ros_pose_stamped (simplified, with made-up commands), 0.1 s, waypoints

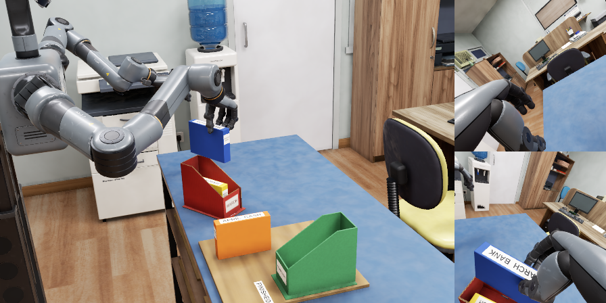R 549 -121 278, -16 24 -96, 83 56 0, 22, tips 17 26 123, 25 64 125, 6 64 124, -14 63 120. L 514 295 252, 32 8 -94, -91 -24 -33, 51, tips 17 -13 124, 27 -81 125, 6 -81 125, -16 -81 121. Base. Camera 217 -1538 765, 23 90 -36, 96 -27 -6
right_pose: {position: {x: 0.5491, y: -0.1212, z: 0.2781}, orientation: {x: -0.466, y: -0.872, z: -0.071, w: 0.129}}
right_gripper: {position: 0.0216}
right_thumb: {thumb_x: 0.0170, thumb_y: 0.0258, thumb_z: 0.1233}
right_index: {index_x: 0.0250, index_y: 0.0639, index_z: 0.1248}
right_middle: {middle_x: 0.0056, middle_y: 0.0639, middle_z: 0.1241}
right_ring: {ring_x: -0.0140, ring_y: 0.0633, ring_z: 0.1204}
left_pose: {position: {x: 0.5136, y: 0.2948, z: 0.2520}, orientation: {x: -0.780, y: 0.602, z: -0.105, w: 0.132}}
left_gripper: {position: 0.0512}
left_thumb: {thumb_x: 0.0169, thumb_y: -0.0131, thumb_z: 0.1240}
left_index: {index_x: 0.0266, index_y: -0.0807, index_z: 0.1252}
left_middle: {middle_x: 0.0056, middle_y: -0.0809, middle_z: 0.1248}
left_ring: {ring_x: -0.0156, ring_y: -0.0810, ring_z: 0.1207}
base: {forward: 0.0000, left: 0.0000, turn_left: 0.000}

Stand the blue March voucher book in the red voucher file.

right_pose: {position: {x: 0.5495, y: -0.1216, z: 0.2786}, orientation: {x: -0.467, y: -0.871, z: -0.072, w: 0.131}}
right_gripper: {position: 0.0066}
right_thumb: {thumb_x: 0.0212, thumb_y: 0.0641, thumb_z: 0.1060}
right_index: {index_x: 0.0231, index_y: 0.0400, index_z: 0.1149}
right_middle: {middle_x: 0.0056, middle_y: 0.0523, middle_z: 0.1192}
right_ring: {ring_x: -0.0141, ring_y: 0.0587, ring_z: 0.1195}
left_pose: {position: {x: 0.5132, y: 0.2946, z: 0.2525}, orientation: {x: -0.780, y: 0.602, z: -0.106, w: 0.133}}
left_gripper: {position: 0.0511}
left_thumb: {thumb_x: 0.0170, thumb_y: -0.0133, thumb_z: 0.1239}
left_index: {index_x: 0.0271, index_y: -0.0807, index_z: 0.1252}
left_middle: {middle_x: 0.0056, middle_y: -0.0806, middle_z: 0.1247}
left_ring: {ring_x: -0.0156, ring_y: -0.0812, ring_z: 0.1207}
